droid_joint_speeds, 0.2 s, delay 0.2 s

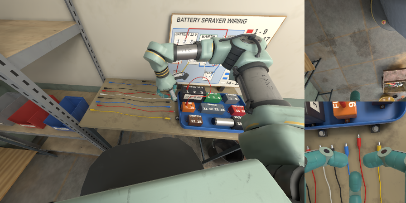R joints 100 27 -98 106 -131 134 79, 442 -173 130, -9 -35 -93, -65 73 -21, 23, tips 0 -20 133, 17 10 132, -17 10 133. L joints 167 79 -117 129 -121 165 -107, 220 384 325, 0 0 -100, 0 -100 0, 142, tips 0 82 147, 71 -41 147, -71 -41 147. Torso joints 350. Base. Head -10 50. Camera 101 -11 530, 63 -11 -77, -17 -99 0

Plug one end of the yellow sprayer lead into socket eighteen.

[-0.11, -0.33, -0.21, -0.06, 0.05, -0.01, 1.75, 0.84, 0.000, 0.000, 0.000, 0.000, 0.000, 0.000, 0.000, 0.000, 0.000, 0.03, -0.03, -0.02, -0.03, 0.00, 0.02, -0.03, 0.00, 0.000, 0.000, 0.000, 0.000, 0.000, 0.000, 0.000, 0.000, 0.000, -0.011, 0.000, 0.000, 0.00, 0.00, 0.00]
